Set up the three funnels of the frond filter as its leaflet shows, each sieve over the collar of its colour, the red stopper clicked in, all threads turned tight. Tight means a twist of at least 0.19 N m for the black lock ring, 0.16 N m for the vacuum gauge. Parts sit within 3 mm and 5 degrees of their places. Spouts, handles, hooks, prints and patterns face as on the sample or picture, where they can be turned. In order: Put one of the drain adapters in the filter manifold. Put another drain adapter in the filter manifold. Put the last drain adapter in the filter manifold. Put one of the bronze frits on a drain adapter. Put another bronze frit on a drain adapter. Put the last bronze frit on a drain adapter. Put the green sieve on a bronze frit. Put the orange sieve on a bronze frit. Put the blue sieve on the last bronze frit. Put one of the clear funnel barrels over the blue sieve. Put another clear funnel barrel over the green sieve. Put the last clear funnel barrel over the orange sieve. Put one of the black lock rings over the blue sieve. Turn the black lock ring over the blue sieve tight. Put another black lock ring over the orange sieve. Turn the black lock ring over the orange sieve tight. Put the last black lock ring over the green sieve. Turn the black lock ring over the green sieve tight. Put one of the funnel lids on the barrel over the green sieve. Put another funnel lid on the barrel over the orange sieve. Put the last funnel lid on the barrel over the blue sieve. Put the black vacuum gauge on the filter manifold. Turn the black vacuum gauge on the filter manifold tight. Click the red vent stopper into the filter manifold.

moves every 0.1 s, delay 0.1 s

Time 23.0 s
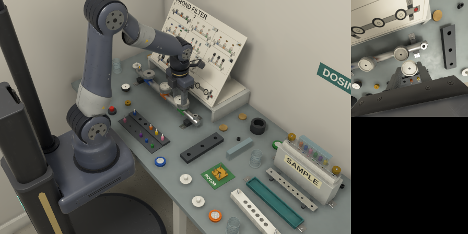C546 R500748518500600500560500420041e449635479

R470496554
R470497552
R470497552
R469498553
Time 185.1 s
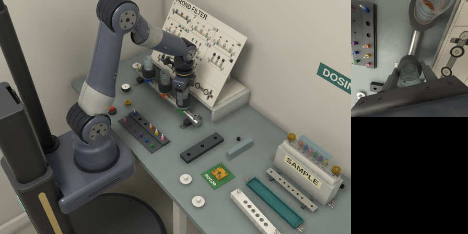C546 R505755523500600500557500582057e457638485

R499499500500554500500
R499499500500553500500
R499499500500553500500
R500499501500553500500
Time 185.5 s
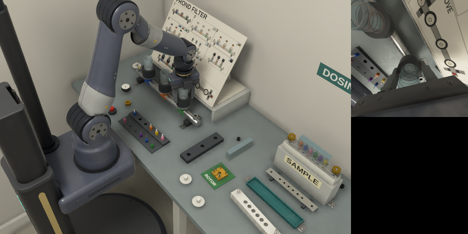C546 R505755523500600500597500526057e457638485

R500499501500552500500
R500499501500552500500
R500499501500553500500
R500499501500553500500
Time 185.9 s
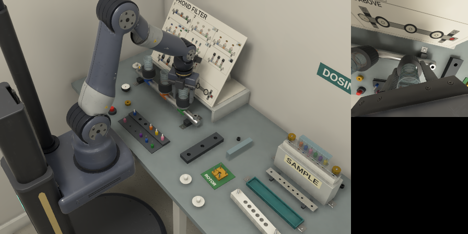C546 R505755523500600500586500450057e457638485

R500499500500553500500
R500499500500553500500
R500499500500553500500
R500499500500553500500
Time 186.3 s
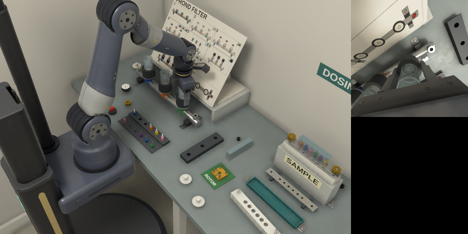C546 R505755523500600500525500403057e457638485

R500499500500553500500
R500499500500553500500
R500499500500553500500
R500499500500553500500
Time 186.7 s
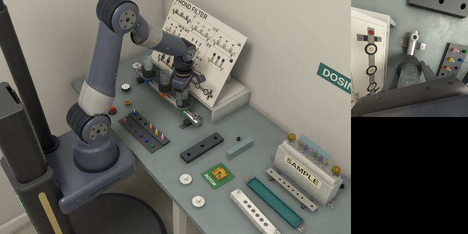C546 R505755524500600500440500420057e457639485

R500499500500553500500
R500499499500553500500
R500499499500552500500
R500499499500552500500
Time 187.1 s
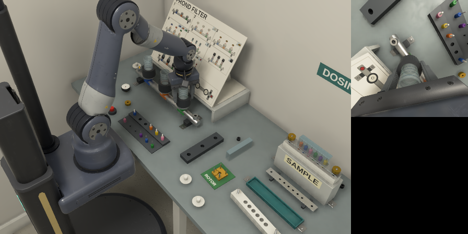C546 R505755524500600501401500486057e457639485

R500499499500553500500
R500499499500549500500
R499499499500531500500
hold
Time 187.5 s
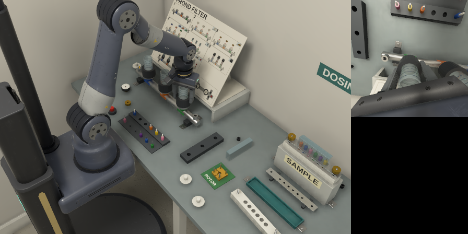C546 R505755524500600500417500556057e457639485

hold
hold
R499499499500494500510
R499499499500486500508
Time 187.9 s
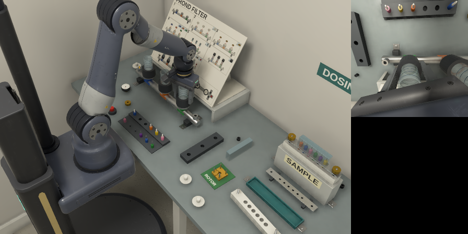C546 R505755524500600500419500558058e457639485

R500499500500470500500
R500500500500455500500
R500500499500448500500
R500499499500447500500
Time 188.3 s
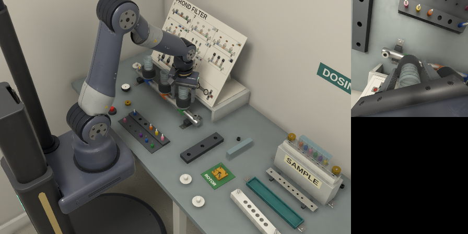C546 R505755524500600500402500520065e457639485

R500499499500447500500
R500500499500446500500
R500500499500446500500
R500499500500447501500
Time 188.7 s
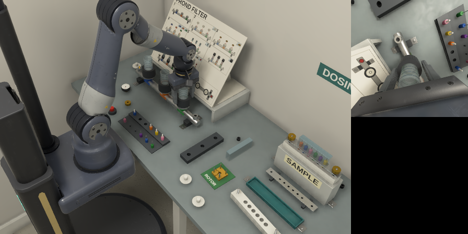C546 R505755524500600500424500435065e457639485

R500499500500446501500
R500500499500447500500
R499500499500446500500
R499499499500447500500
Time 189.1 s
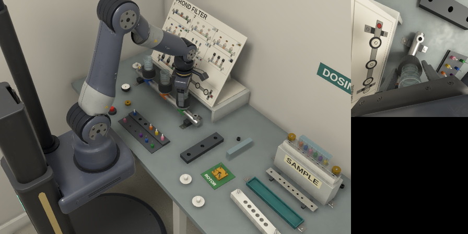C546 R505755524500600500484500401065e457639485

R500499499500447500500
R500500499500446500500
R500500500500447500500
R500499500500447500500
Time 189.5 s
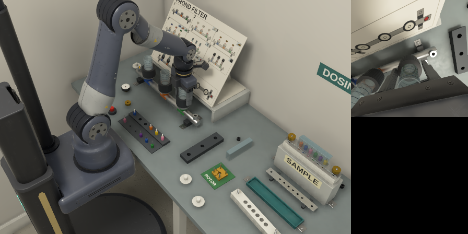C546 R505755524500600500561500420065e457639485

R500499499500446500500
R500500499500447500500
R500500499500447501500
R499499499500446501500
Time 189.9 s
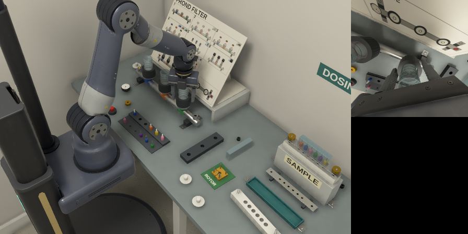C546 R505755524500600500600500498065e457639485

R499499499500447500500
R500500500500447500500
R500500500500446500500
R500499499500446500500
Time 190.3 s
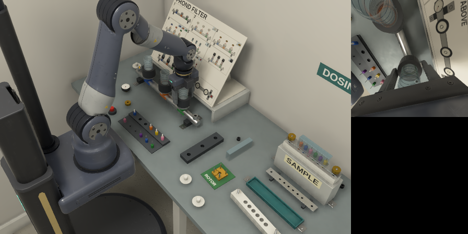C546 R505755524500600500578500563065e457639485

R500499499500447500500
R500500499500446500500
R500500499501447500500
R499499499500450501500
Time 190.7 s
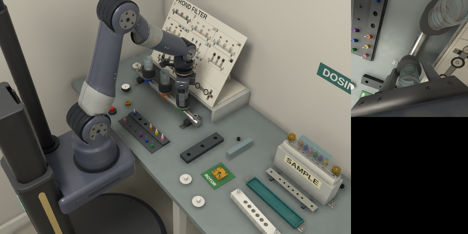C546 R505755524500600500498500600065e457639485

R500499500500469500500
R500500500500489500500
hold
hold
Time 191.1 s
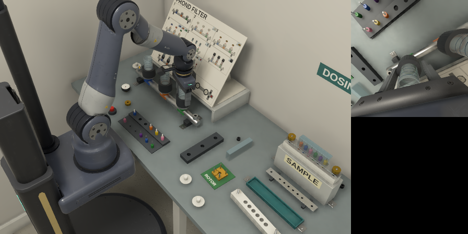C546 R505755524500600500461500592065e457639485

R500499499500503500484
R500499499500509500500
R500500500500527500500
R499500500500544500500
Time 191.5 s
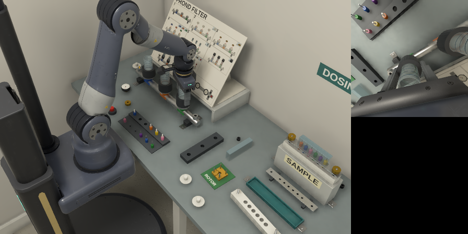C546 R505755523500600500471500596057e457639485

R499500500500553499500
R500500500500554499500
R500500500500554500500
R500500500500555500500
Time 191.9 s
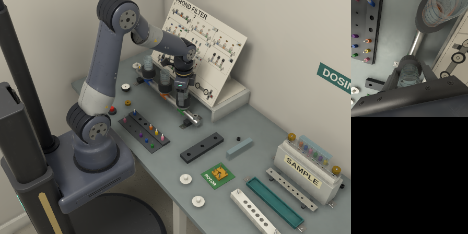C546 R505755523500600500537500593057e457639485

R500500500500554499500
R500500500500554499500
R500500500500554499500
R500500500500554499500
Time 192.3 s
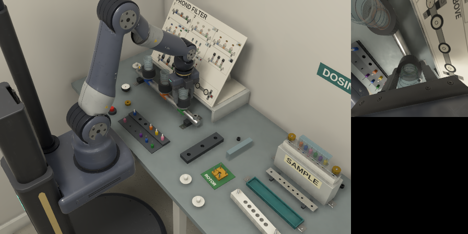C546 R505755523499600500593501536057e457639485

R500500500500554499500
R500500500500554499500
R500500500500555499500
R500500500500555499500
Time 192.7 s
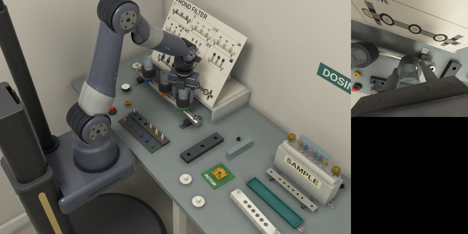C546 R505755523499600500586501448057e457639485

R500500500499554499500
R500500500499554499500
R500500500499554499500
R500499500499554499500
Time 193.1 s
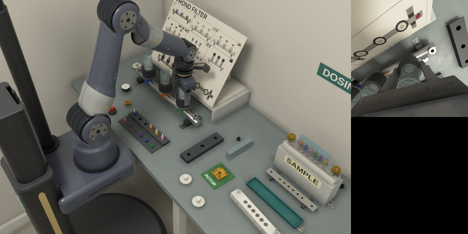C546 R505755523499600501521501402057e457639485

R500499500499554499500
R500499500499553500500
R500499500499553500500
R500499500499554500500
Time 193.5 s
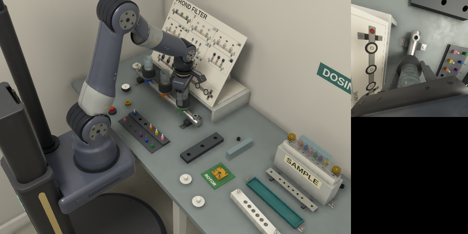C546 R505755523500600501451501413057e457639485

R500499500499554500500
R500499500500553500500
R500499500500553500500
R500499500500554500500
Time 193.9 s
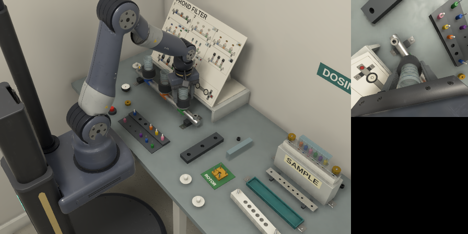C546 R505755524500600500401500485057e457639485

R500499500500554500500
R500499500500550500500
R500499500500531500500
R500499500500512500500
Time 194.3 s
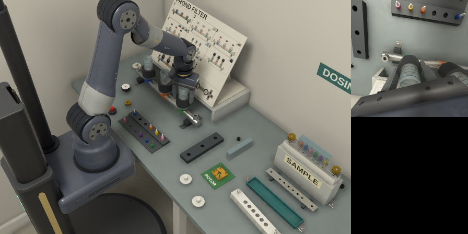C546 R505755523500600500417500556057e457639485

hold
hold
R500499500500494500510
R500499500500486500509
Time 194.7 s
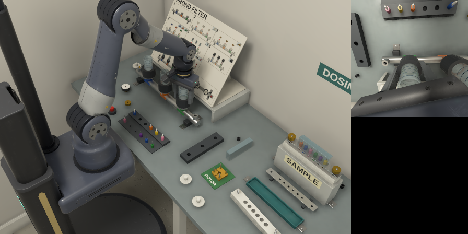C546 R505755523500600500419500559057e457639485

R499499499500469500500
R499500499500454500500
R500500499500448501500
R500500499500447501500
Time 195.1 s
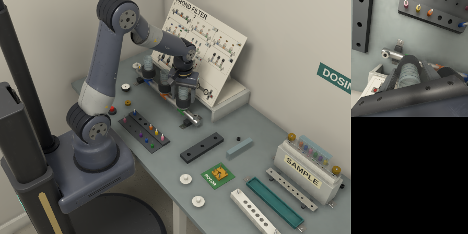C546 R505755524500600500402500520066e457639485

R500499499500447500500
R499499499500446500500
R500500500500446500500
R500500499500446501500
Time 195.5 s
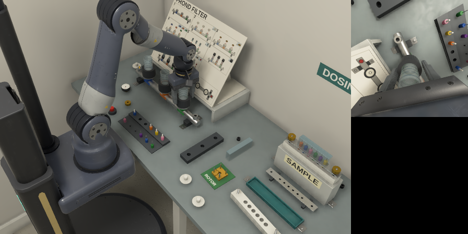C546 R505755524500600500423500436066e457639485

R500499499500446501500
R500499499500446500500
R500500500501446500500
R499500500500446501500
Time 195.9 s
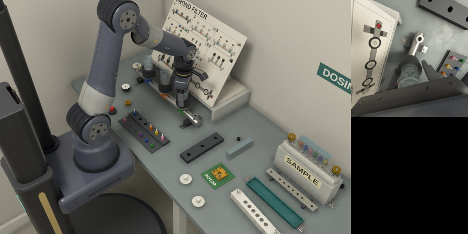C546 R505755524500600500484500401066e457639485

R500500499500447500500
R500499499500447500500
R500499499500447500500
R500499500500447500500
